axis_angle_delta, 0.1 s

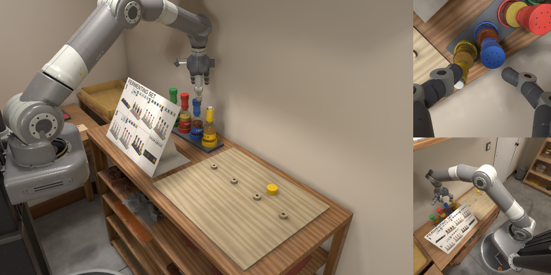R 675 311 242, 2 3 -100, 44 90 3, 53, tips 0 -39 176, 30 118 163, 0 38 178, -30 115 165. Base. Camera 140 -897 796, 37 78 -50, 91 -42 1

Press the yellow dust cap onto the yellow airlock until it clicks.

position: 1.0 -4.8 0.6; rotation: 0.19 0.93 -0.31 0.3; gripper: 5.4; thumb: 0.0 -0.1 0.0; index: 0.0 0.4 -0.4; middle: 0.0 0.0 0.0; ring: 0.0 1.0 -0.8
base: 0.0 0.0 0.0
